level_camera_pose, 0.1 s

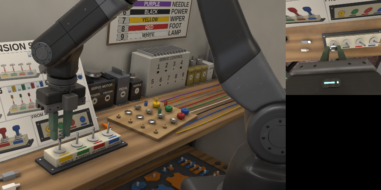R -160 407 773, 0 100 0, 68 0 73, 26. Base. Camera 492, 4 34 94, 99 -11 0
R460602443500600500568500573026 B500500500

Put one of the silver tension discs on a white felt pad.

R460603443500600500568500573014
